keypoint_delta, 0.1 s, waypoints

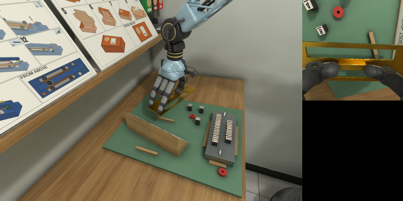R 64 392 609, -5 100 5, -72 0 -69, 40, tips 0 -34 160, 30 111 168, 0 30 161, -30 101 173. Camera 511, -4 56 83, 100 8 0

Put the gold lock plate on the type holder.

R540498460460498505552503496t500518491i500499501m500474485r500496502
